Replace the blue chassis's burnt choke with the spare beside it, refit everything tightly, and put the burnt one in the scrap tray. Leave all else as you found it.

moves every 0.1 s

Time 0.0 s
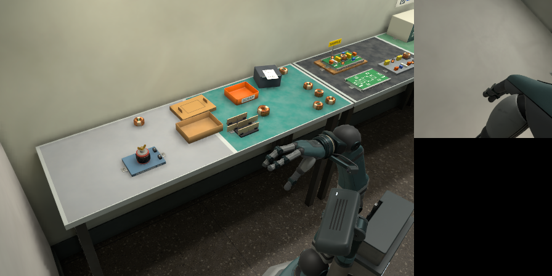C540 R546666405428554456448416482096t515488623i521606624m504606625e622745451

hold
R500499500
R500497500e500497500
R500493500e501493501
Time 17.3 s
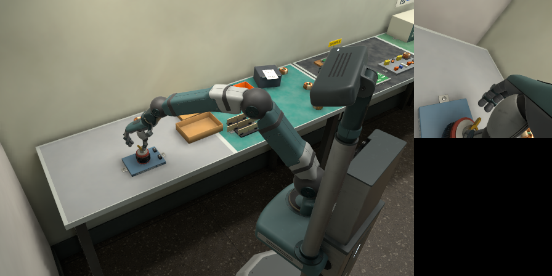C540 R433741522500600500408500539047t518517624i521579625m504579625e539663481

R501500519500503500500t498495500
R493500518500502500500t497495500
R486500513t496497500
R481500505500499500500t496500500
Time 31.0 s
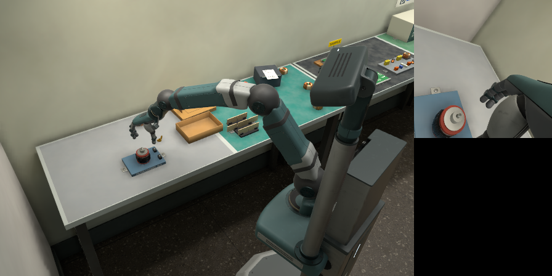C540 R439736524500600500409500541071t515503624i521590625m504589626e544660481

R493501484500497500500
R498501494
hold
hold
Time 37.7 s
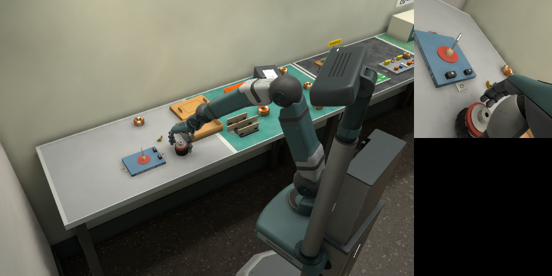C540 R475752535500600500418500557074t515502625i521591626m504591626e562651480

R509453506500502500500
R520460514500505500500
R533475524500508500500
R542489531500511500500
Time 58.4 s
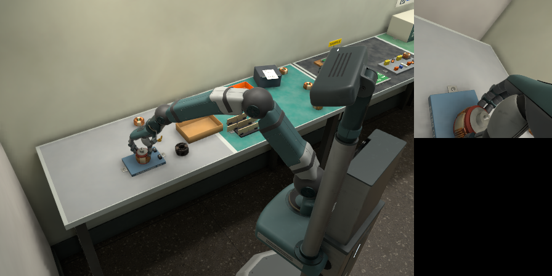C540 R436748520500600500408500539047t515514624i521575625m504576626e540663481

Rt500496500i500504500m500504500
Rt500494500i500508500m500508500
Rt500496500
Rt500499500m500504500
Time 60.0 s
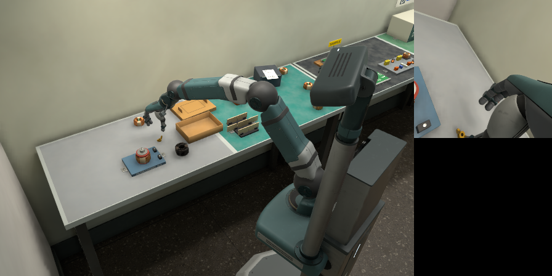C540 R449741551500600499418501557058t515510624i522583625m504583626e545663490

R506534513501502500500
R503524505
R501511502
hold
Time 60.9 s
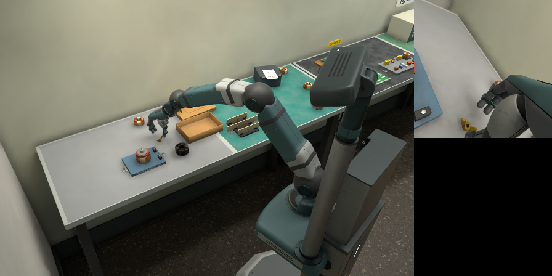C540 R450752554500600500418500557039t515519624i522573625m504573626e543666493

R501511500t500503500i500495500
R500512500t500503500i500497500
R500512500t500499500i500499500
R501511500t500504499i499497499m500498499
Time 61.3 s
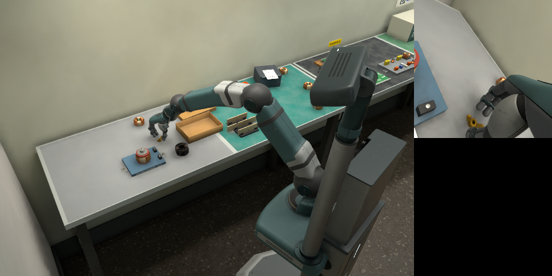C540 R450757554500600500418500557032t515522624i521569625m504569626e542667494

R500510500t500502500i500499500m500499500
R500508500t500505499i500498499m500498499
R500507500t500508498i500495499m500497499
Rt499500500i500501500m500501500
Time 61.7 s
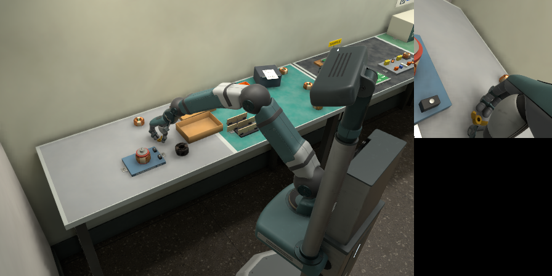C540 R450760554500600500418500557022t515529623i521565624m504567625e541668495

R500501500t500498501i500502501
hold
Rt500497501
Rt500504500i500496500m500495500
hold
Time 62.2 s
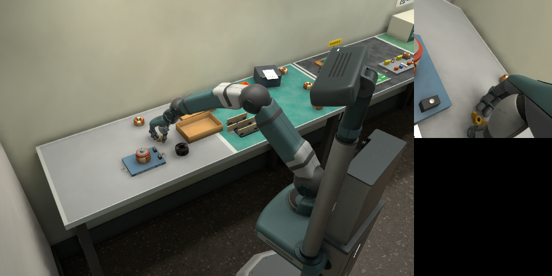C540 R450760554500600500418500557025t515527624i521567625m504567625e541668495

Rt500505500i500495500m500495500
Rt500505500i500496500m500495500
Ri500496500m500495500
Rt500505500i500495500m500495500
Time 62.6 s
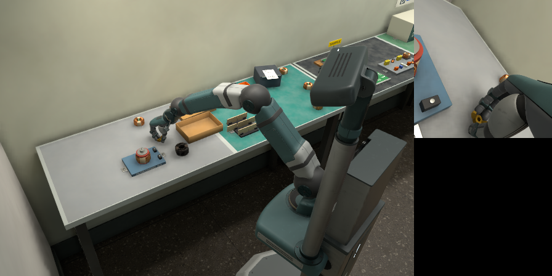C540 R450760554500600500418500557015t515531625i521561625m504560625e541668495

Rt500505500i500495500m500495500
Rt500506500i500495500m500495500
Rt500507499i500495500m500495500
Rt500507499i500495500m500495500
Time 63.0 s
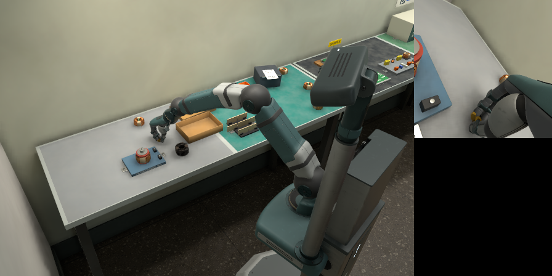C540 R450760554500600500418500557007t515533625i521556626m504555626e541668495

Rt500504499i500499500m500499500
Rt500508498i499497499m501499499
Rt501512497i499495498m501498498
Rt501514496i499494497m501496498
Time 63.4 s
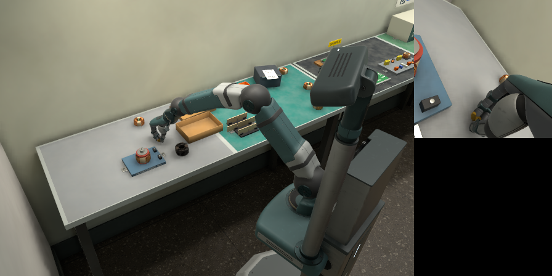C540 R450760554500600500418500557006t515535625i521555626m504556626e541668495

Rt501513496
Rm500495498
hold
Ri500494498
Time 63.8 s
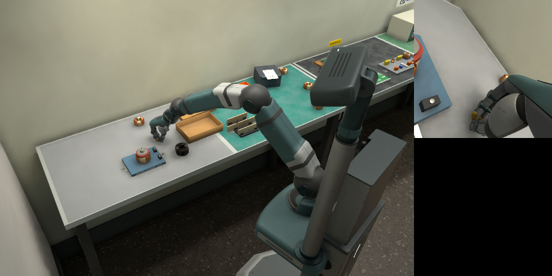C540 R450760554500600500418500557005t515536625i521556625m504556626e541668495

hold
hold
R500499500
R500495500
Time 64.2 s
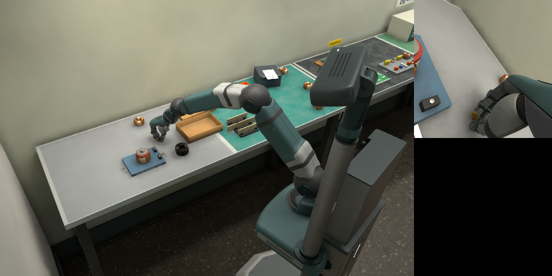C540 R450760554500600500418500557005t516536625i521556625m504556626e541668495

R500485500
R500474500t500507498i499496499m500496498
R499464497
R497458493500499500500
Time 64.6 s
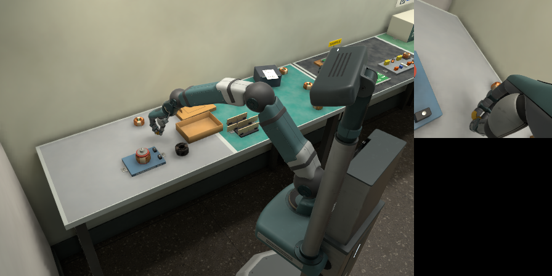C540 R450747553500600500418500557005t516536625i521556626m504556626e543665492

R493459482500497500500i500495498
R489466471500495500500
R485478461500493500500
R482490456500492500500
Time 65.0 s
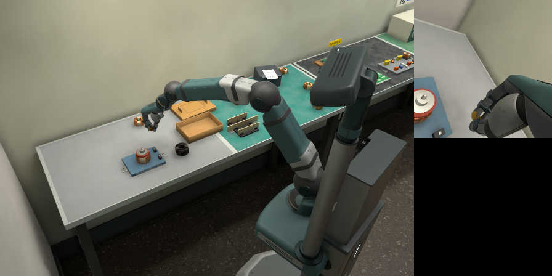C540 R445734539500600500413500550005t516535625i521556625m504555626e546661486

R482498454500492500500
R482502454500492500500
R485507462500493500500
R489510473500495500500
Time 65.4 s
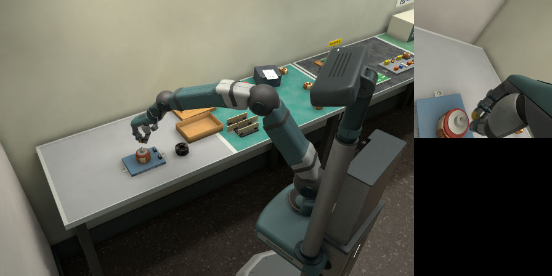C540 R438736522500600501408500539005t516535625i521556625m504555626e544660480

R494507485
Rt499508498
hold
hold
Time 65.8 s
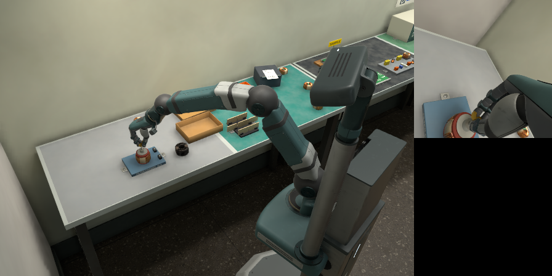C540 R437737520500600500408500538005t515535625i521555625m504555626e543660479

R499503499
R499506499
R500506500
R500504500500500500500
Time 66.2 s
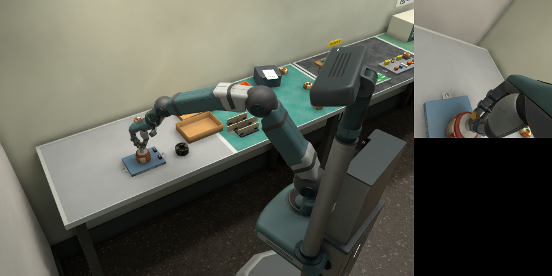C540 R437740520500600500408500538005t515535625i521555625m504555626e543660480

R500503500
R500503500
R500502500
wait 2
Rt500504499i500498500m500498499
Rt500501500i500501500m500499500
Rt500498500i500502500m500502500
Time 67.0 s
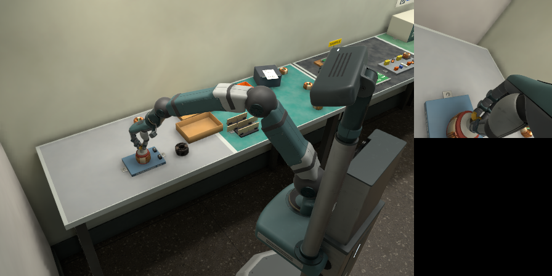C540 R437741520500600500408500538007t515534625i521556625m503556626e542661480

Rt500496500i500504500m500504500
Rt500490499i500511500m500512499
Rt500479499i500522500m500523499
Rt500483499m501518499
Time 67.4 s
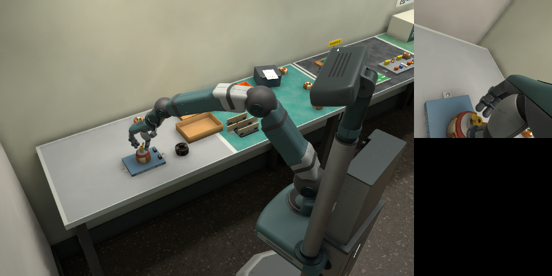C540 R436741519500600500408500538036t515520625i522571625m503572625e542661480

Rm501512500
Rt500497500
hold
hold
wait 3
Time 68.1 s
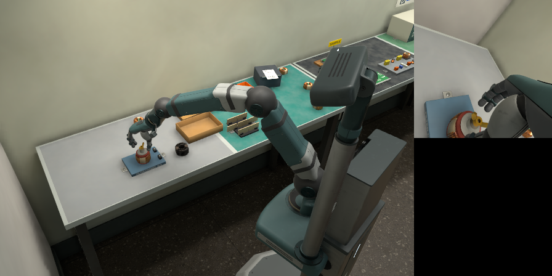C540 R436741519500600500408500538050t515514625i521579625m504579625e542661480

R493500500
R486499500500499500500
R484500500
R486499499500499500500
